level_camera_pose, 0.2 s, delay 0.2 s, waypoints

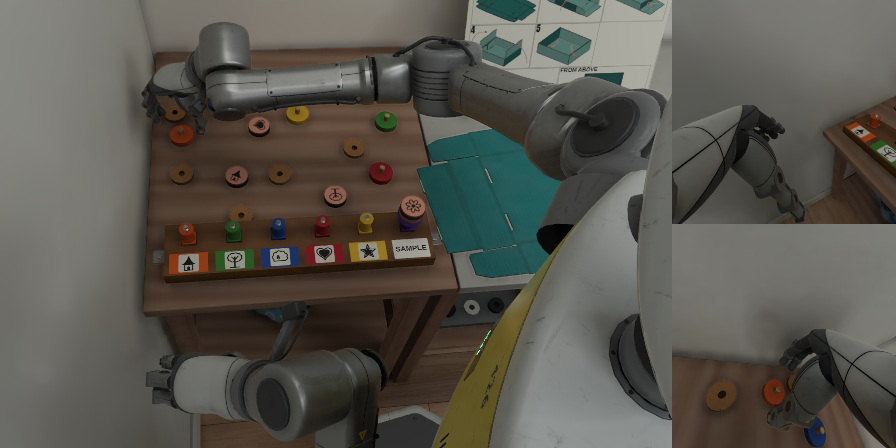R -228 879 731, 0 100 -1, -92 0 40, 69, tips 12 8 134, 26 93 135, 7 93 135, -11 43 71. L -105 791 243, -3 94 35, 100 2 4, 104, tips 9 10 133, 25 -112 135, 6 -113 135, -11 -113 131. Base. Camera 1718, 6 86 51, 100 -7 0
R443720433500600499408500540069t500500500i500500500m500500500r500500500 L474698311497594535600502504104t500500500i500500500m500500500r500500500 B500500500

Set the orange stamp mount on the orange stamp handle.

R442725437500600500410500544069r500500499 L474698311497594534600502504104
